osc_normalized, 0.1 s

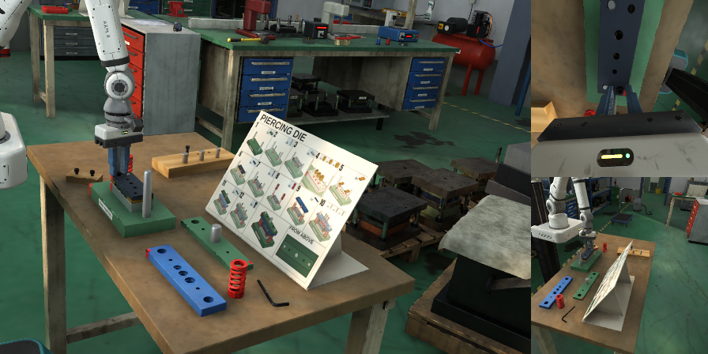R 386 -89 94, 0 0 -100, -95 -32 0, 21. Base. Camera 40 -1427 652, 47 80 -37, 88 -46 11

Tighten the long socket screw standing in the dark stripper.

[0.000, -0.002, 0.000, -0.013, 0.004, 0.369, 0.61, 0.000, 0.000, 0.000]
